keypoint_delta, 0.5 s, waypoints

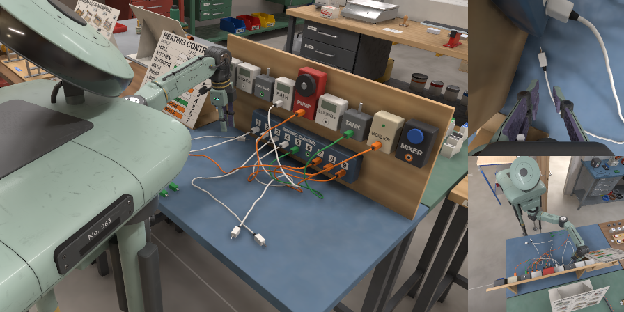R 6 652 1272, 15 99 3, -40 9 -91, 26. Base. Camera 1558, 3 52 85, 100 -5 0

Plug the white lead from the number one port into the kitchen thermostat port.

R522509483539486510555490505
